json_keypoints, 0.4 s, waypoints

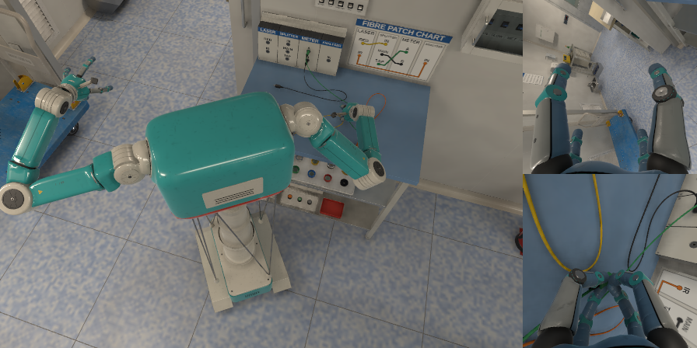R 256 -608 40, 66 -9 -74, 41 -78 47, 2, tips 0 -11 120, 6 0 118, 0 4 117, -15 0 122. L 383 356 428, 80 -37 -47, -54 -79 -30, 126, tips 0 73 123, 73 0 123, 0 -73 123, -73 0 123. Base. Camera -652 70 1364, 47 -14 -87, -30 -95 -1
{"right": {"points": [176.1, -596.7, 129.3, 251.3, -599.2, 35.2, 260.4, -616.3, 45.5], "thumb": [0.0, -11.4, 120.1], "index": [5.8, 0.0, 117.7], "middle": [0.0, 4.0, 116.9], "ring": [-14.7, 0.0, 121.9]}, "left": {"points": [287.0, 400.0, 484.7, 344.1, 298.4, 406.2, 422.7, 413.2, 450.7], "thumb": [0.0, 72.7, 123.1], "index": [72.8, 0.0, 123.1], "middle": [0.0, -72.8, 123.1], "ring": [-72.8, 0.0, 123.1]}, "base": [0.0, 0.0, 0.000]}

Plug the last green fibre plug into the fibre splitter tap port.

{"right": {"points": [218.3, -559.5, 178.9, 294.0, -567.7, 85.6, 301.2, -583.8, 95.1], "thumb": [0.0, 0.6, 113.1], "index": [-9.1, 0.0, 108.9], "middle": [0.0, -6.9, 109.1], "ring": [10.3, 0.0, 106.4]}, "left": {"points": [287.0, 400.6, 484.5, 344.1, 299.0, 406.0, 422.7, 413.8, 450.5]}}
